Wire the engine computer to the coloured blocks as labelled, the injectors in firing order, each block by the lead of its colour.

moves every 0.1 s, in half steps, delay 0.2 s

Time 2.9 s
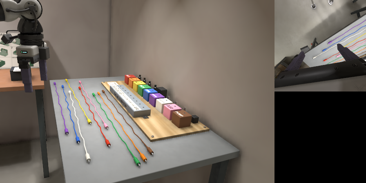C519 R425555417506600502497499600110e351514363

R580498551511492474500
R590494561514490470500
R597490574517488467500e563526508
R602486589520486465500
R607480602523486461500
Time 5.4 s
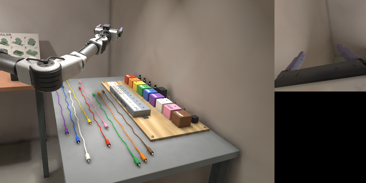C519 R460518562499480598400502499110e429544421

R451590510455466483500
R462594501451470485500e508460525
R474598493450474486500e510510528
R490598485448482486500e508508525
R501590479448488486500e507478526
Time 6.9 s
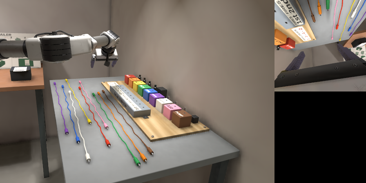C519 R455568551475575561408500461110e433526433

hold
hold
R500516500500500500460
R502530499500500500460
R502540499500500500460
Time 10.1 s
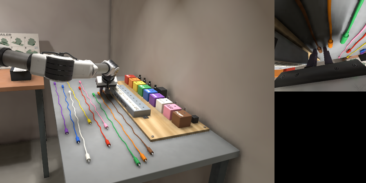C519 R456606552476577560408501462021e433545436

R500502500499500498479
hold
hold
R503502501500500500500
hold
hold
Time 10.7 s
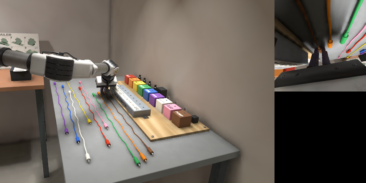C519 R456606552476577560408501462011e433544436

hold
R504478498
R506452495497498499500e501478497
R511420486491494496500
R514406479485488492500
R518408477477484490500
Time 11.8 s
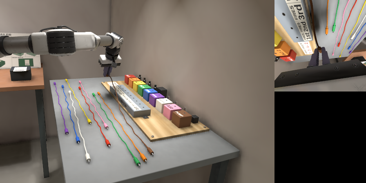C519 R462575545479592533417501445011e434519444

R519430472476476479500
R517432468476476479500
R519434463477476478500
R518438457479474477500e484464504
R519442450479474477500e487478489
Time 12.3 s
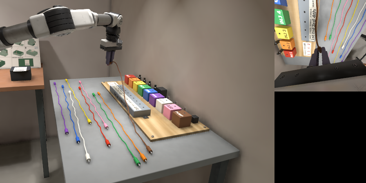C519 R467555536494600507432501426011e430503451

R518446443481474476500e488478477
R518450439483474475500e491480464
R515460434484472474500e490484451
R515468429485472476500e489486440
R514474427487472475500e489496431
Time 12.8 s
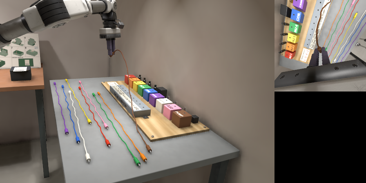C519 R471544522514599494450501413011e427498444

R512482424489472474500e486500421
R514488423489470474500e485512415
R516492422492470475500e484522412
R519498425494470476500e478524410
R528506427496470475500e471520409
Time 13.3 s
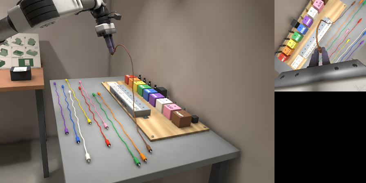C519 R474539503538592491475501403011e423499424

R536514434496470475500
R544530455498470474500
R552544478499468476500
R554554499501468477500
R548558511503468476500
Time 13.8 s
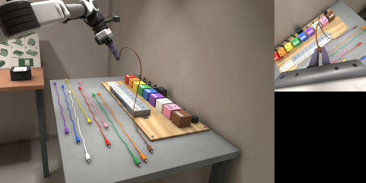C519 R484544489559581501502500400011e417506405

R542564516504468478500
R535570516504466478500
R530584514505468479500
R523596510507472483500
R515602508505482488500
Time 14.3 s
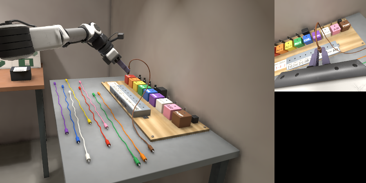C519 R495562492570568522531500405011e416523397

R511600503503490494500
R505580504
R503554501e503528505
R501526502e502510504
R500510500
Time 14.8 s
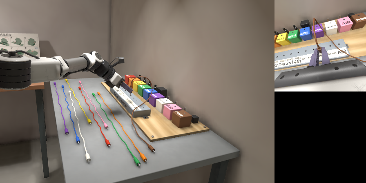C519 R497584493571563531539500408011e416539395

hold
hold
hold
R516506505
R532514510
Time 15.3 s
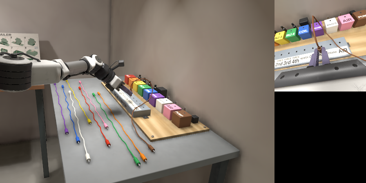C519 R497585493571563530539500408011e416540395

R541518515498500501500
R536512513
R522506507
hold
R500500500
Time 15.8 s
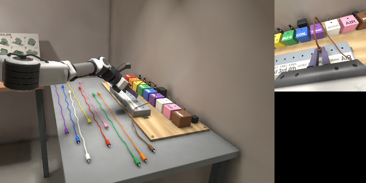C519 R505588496571564530539499408011e419541400

hold
hold
hold
R500504500
R500506500
R500510500
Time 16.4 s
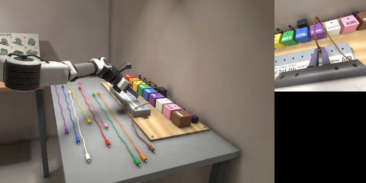C519 R505588496571564530539499408011e419541400

R500510500
R500514500
R500516500
R499518498
R499524498
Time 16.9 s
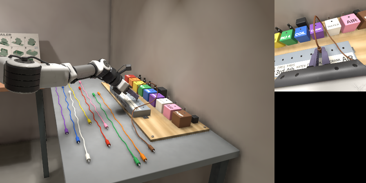C519 R505591496571563530539499408011e419543401

R500532500e502510504
R500536500
R500532500
R500530500
hold
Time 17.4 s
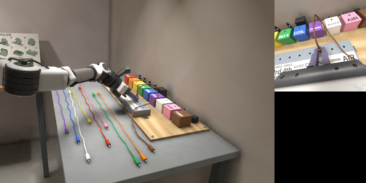C519 R505593496572562531539499408011e419545400

hold
R500520500
R500510500
R500502500
R500496500498500505510
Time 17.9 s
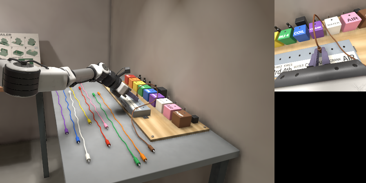C519 R505593496572562531539499408011e419545400

R500494500499500503500
hold
hold
R497498499
R483484493
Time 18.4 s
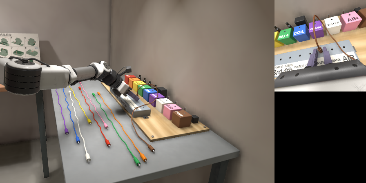C519 R505592496571564530539499408021e419544400

R466466486
R450440478e477458465
R442422476
R442410476493494504500
R450408477483488507500
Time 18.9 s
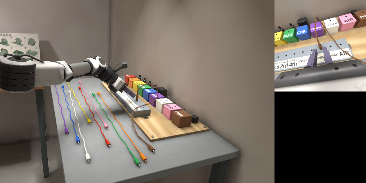C519 R498583493571564530539499408021e415536394

R466420473473480509500
R479434468470476511500
R493450456470476511500
R504462446470476511500
R513474439470476511500
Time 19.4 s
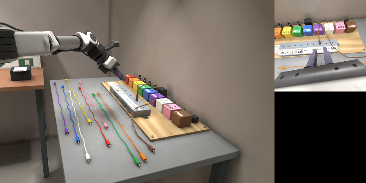C519 R488563485562574527552486416021e408515390

R519484436468476512500
R522492434468476512500
R525494435468476512500
R525498435468476512500
R526500437470476511500
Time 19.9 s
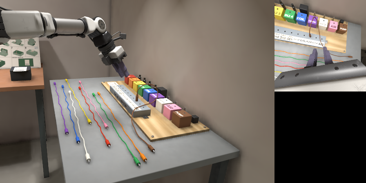C519 R492558469549585516570472435021e406508390

R528502436469476509500
R529504438467476510500
R529506438467476510500
R529506438468478512500
R530508437470478511500
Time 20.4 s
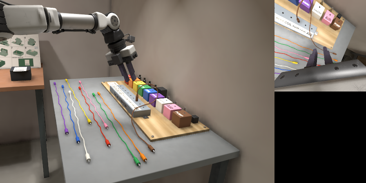C519 R499558453538592501585465461021e408505394

R530510440470476511500
R530514440467476510500
R530514440467476510500
R530518440469476509500
R528522441470476511500
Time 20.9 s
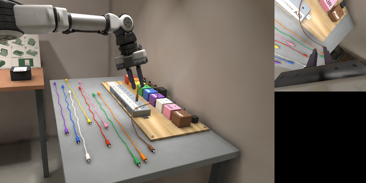C519 R506561437530593482594467489021e413505400

R528526445468476512500
R527530448467476510500
R523538450469476509500
R523544452469476509500
R521548458470476511500
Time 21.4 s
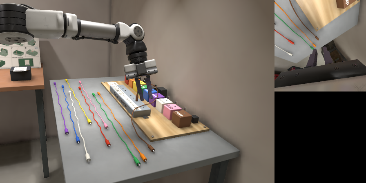C519 R513567423527589462596478518021e417508405

R519554463470478511500
R516568469472478510500
R514580475473480509500
R510574484482488505500
R503560492492494502500
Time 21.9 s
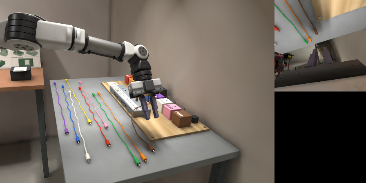C519 R519584412528578444591497542021e422516409

R501534497
R500512500
hold
hold
R498516501
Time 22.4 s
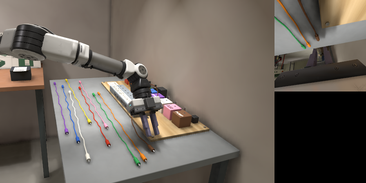C519 R519592411529576442590499545021e424520410

R497534499
R498544501
R500542500
R500534500
R499528498
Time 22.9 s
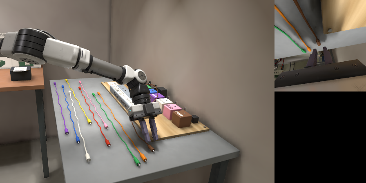C519 R519600411529576442590499545021e424524410

R500522500
R501520502
R501514502
hold
hold
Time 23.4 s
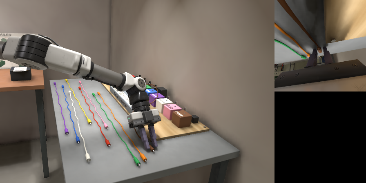C519 R519605411529576442590499544021e425527411

R500502500
R501502497500500500479
hold
hold
hold
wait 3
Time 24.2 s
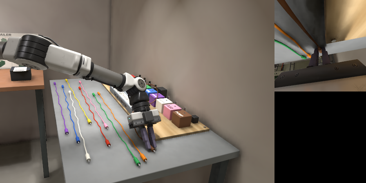C519 R519605411529576442590500544012e425527411

hold
R495480498
R487456498503502501500
R470428495505508502500
R454414490508514503500
R447412489512522505500
R444418488517530507500
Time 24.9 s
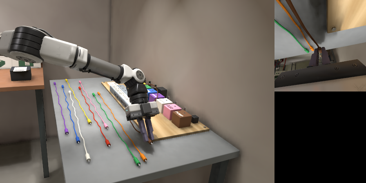C519 R513593410526578443592499540012e421518406

R445426490520534508500
R445428490522534507500
R444430493523534506500
R444430493522534504500
R444432497522532504500
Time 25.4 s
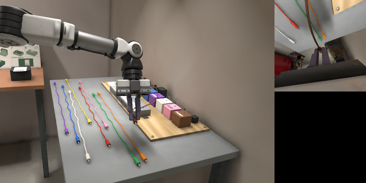C519 R499573407508588453599498514012e413507399

R445432502523532501500
R445432511525532501500
R448434520526532498500
R452440538525532496500e467486476
R461450554525532496500e478506475
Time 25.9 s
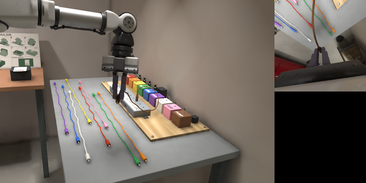C519 R485556409497596473599499485012e403498393

R480466569527530495500e495516487
R500478579526528493500e506512499
R525486579525528492500
R547490573526528489500
R564496559527528486500
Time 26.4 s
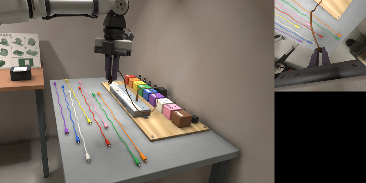C519 R482547426499600495591499459012e402500391

R573496550526528484500
R580498542523528484500
R582498536522528482500
R584500531524526481500
R586500527523526479500
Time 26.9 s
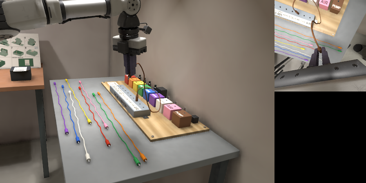C519 R501546439513598516578500438012e411506397

R588502526522526477500
R586502527521526476500
R585502526520524474500
R585502526520524474500
R585504526517524473500
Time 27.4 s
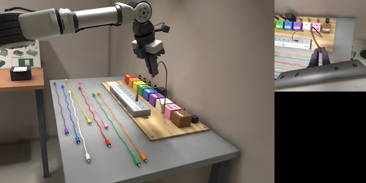C519 R523547446536589529562500422012e417512402

R586508527517524471500
R587512529516522469500
R587520529516522469500
R580544528511518474500
R567570526509514478500
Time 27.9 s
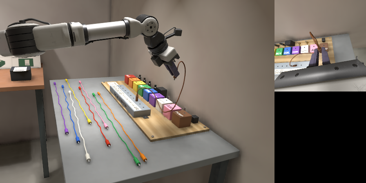C519 R547550454564570531544500410012e423520408

R549594520504508487500
R531604511
R514606506
R506598503499500498500
R504576500
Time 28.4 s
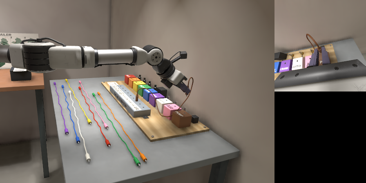C519 R556572458570564530539500408012e428534415

R502550499
R500524500
hold
hold
hold
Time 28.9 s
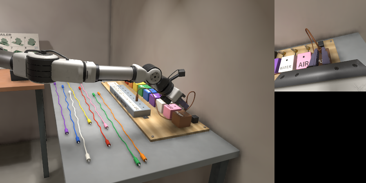C519 R556583458571564530539499408012e428540416

R497504499
R496508497
R496512497
R499512498
R499514498
R500514500
R500522500
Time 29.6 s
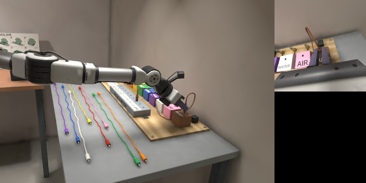C519 R556586457571564530539499408012e428541415

R500530500
R499538498
R499544498
hold
R500536500
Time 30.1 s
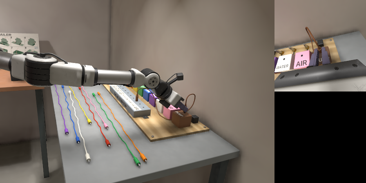C519 R556587457573561530539499408012e427543415

hold
hold
R500524500
R499512498
R499504498
R497498499498500505510
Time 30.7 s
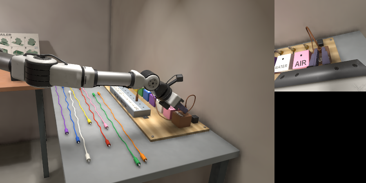C519 R556588457572562530539499408012e427543415

R497496499
hold
hold
hold
R500500500500500500500
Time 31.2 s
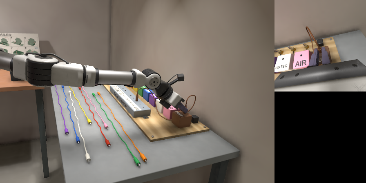C519 R556587457571564530539499408022e428542415

R500498500
R486484494
R469466487
R452444477
R444426475
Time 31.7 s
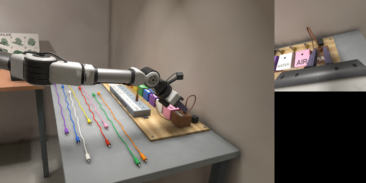C519 R553584456571564530539499408022e426539410

R442412476498504505500
R445408481495506512500
R444414497492512520500
R441428512491516527500
R438448532490518532500
